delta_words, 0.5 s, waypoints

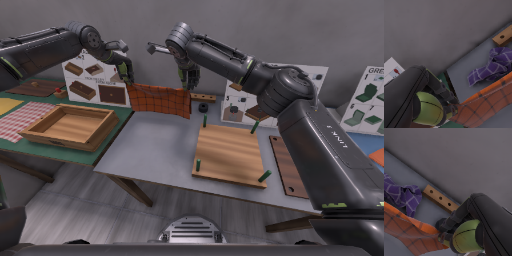R -26 297 510, 0 100 -1, 19 1 98, 0, tips 16 37 125, 21 50 126, 4 48 126, -12 47 122, -28 49 109. L -282 295 553, 1 100 0, -18 0 -98, 0, tips 15 -37 125, 22 -50 125, 4 -46 125, -12 -47 121, -28 -49 109. Base. Head 0 48. Camera 502, 0 74 67, 100 0 0

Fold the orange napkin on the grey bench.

R right 0t500515495i499492497m501497498r500500500l500500500 L left 1 near 1t500484495i499508497m500503499r500500500l500500500 B500500500
